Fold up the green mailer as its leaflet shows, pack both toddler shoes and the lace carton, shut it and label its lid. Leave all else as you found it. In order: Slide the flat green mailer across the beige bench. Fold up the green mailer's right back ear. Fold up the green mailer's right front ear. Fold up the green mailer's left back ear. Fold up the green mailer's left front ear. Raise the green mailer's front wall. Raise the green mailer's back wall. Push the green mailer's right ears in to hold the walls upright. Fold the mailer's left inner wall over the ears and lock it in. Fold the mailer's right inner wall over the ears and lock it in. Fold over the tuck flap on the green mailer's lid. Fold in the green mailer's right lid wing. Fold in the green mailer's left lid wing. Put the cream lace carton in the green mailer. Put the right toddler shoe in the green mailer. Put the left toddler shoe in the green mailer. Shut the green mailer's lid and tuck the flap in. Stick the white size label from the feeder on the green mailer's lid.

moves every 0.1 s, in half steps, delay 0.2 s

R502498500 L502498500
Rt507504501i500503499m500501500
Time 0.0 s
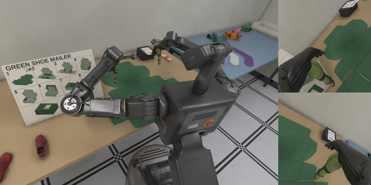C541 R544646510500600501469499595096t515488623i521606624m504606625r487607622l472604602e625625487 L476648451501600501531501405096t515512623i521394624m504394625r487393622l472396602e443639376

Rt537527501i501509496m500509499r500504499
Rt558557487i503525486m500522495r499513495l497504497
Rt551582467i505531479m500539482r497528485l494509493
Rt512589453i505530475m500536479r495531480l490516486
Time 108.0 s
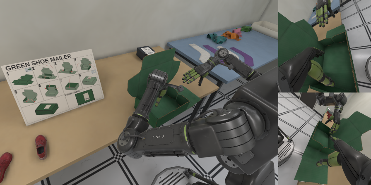C541 R605653453487599493411485457096t523519626i527645596m504653602r483645597l462624584e691626428 L544656417499600499458498409096t515512623i521394624m504394625r488393622l472397603e507635331

R562554458501532504500t496495501 L501580496
R558548457500532502500t495496500 L500560498
R558546457498534502500e554494405 L498536498
R562548454498536502500t499500500e543508386 L499516496
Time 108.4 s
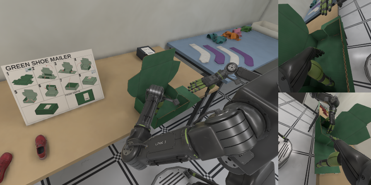C541 R619667446481598496405481476096t522515627i527645596m504653602r483645597l462624584e710622413 L544676416499600498458498409096t515512623i521394624m504394625r488393622l472397603e511641325

R565550451500538502500 L499512494
R568550453500538500500 Lm499499501
R564556458500536500500
R557564461500534500500
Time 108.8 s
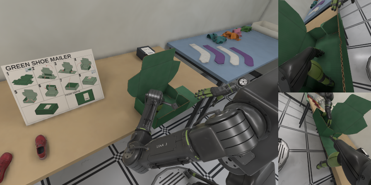C541 R632677436478598501402478503096t519513627i527645596m504653602r483645597l462624584e720622389 L544679416500600501458501409096t515512623i521394624m504394624r488393622l472397603e512642323

R540572474500526500500
R517574491500512500500
R500556502 Lm500499502
R496526503
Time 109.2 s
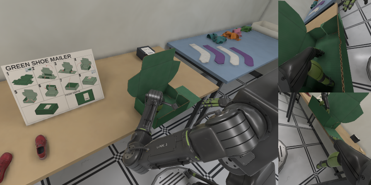C541 R644691429478597507406477527096t519513627i527645596m504653602r483646597l462624584e720623367 L544679416500600501458501409096t515512623i521394624m504394625r488393622l472397603e512642323

hold
Lm500497501
hold
Lm500497500
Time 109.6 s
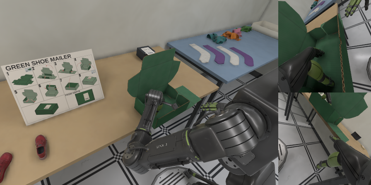C541 R645699429478597507407477528096t519513627i527645596m504653602r483646597l462624584e718627366 L544679416500600502458501409096t515512623i521394624m504395626r488393622l472397603e512642323

hold
R497500505
Lm500497500
hold
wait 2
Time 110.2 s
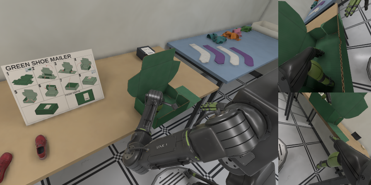C541 R644699429479597507407477527096t519513627i527645596m504653602r483646597l462624584e718627366 L544679416500600502458501409096t515512623i521394624m504394626r488393622l472397603e512642323

Lm500497500
hold
hold
Lm500496500
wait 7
R483498521
R468498541
R463498548
R468492539498498500500
R480464529500488500500 Lm499496501
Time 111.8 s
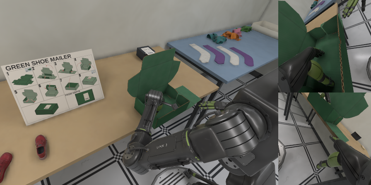C541 R641698433479597507407477527096t519513627i527645596m504653602r483646596l462624584e717630371 L544679416500600501459501409096t515512623i521394624m504393625r488393622l472397603e512642323

R489436522500478500500r499503495
R489424522500470500500r499502497
R485428523500466502500m500502499r500501498 Lm500498500
R479436523501464504500m500502499
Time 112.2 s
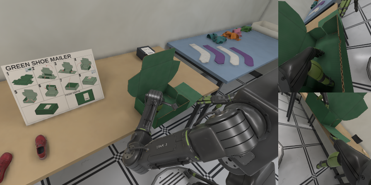C541 R637692440478598505404478519096t519513627i527645596m504652603r483646596l462624584e717629381 L544679416500600501458501409096t515512623i521394624m504392625r488393622l472397603e512642323

R473444522499464504500m499503497 Lm501499500
R467450519499464506500m499503496 Lm501500501
R462456518497464509500m500505493
R458464515498464510500m501505493r499503496 Lm500500501
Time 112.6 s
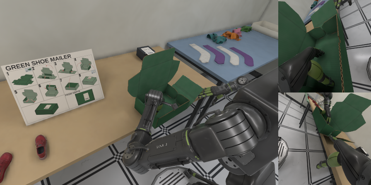C541 R633678444476597499403476494096t519513627i527645596m504652604r483645598l462624584e717625396 L544679416500600501459501409096t515512623i521394624m503392625r488393622l472397603e512642323

R455470513496466513500i500501498 Lm500501501
R451474512496466513500i500504494m502506493
R451478510496466513500i500502497m502506493
R453482507494470511500m502505492 Lm501501501
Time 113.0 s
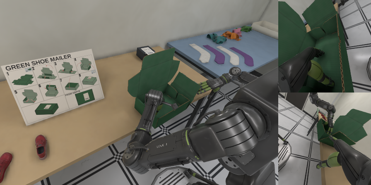C541 R624670447471595490410469469096t519513627i527644596m504653603r482645597l462624584e709627409 L544679416500600502459501409096t515512623i521394624m504392625r488393622l472397603e512642323

R458486504494476511500m501505492
R474492500497486507500i500501498m500505492 Lm501502501
Rm498505492r500501498
Rm496505492
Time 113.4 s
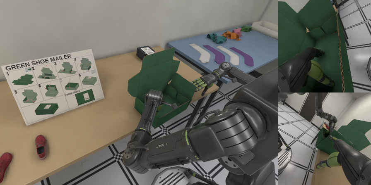C541 R614666449466592479423460451096t519513627i527644596m506657598r482646597l462624584e696632419 L544679417500600502459501409096t515512623i521394624m504392625r488393622l472397603e512642323

Rm495504492
Rm496503494r500503496 Lm500502501
Rm498501499
Rm502500501 L499510494m500503501
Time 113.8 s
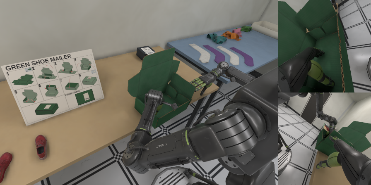C541 R613666448466591478424459449096t519513627i526643597m503661591r482644598l462624584e695632420 L544679417500600502459501409096t515512623i521394624m504393625r488393622l472397603e512642323

R500498498m505498504r500502497
Rm507493509
Rm508492511
Rm505489513 Lm500503501
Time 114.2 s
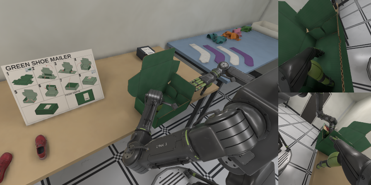C541 R613666449466591478424459450096t519513627i526643597m503661592r482646597l462624584e695632420 L544679417500600502459501409096t515512623i521394624m504393625r488393622l472397603e512642323

Rm500487513
Rm494494506 Lm500504501
Rm489500498
R495496497500500500500t496519497i497483516m495468514r504470520l506489512
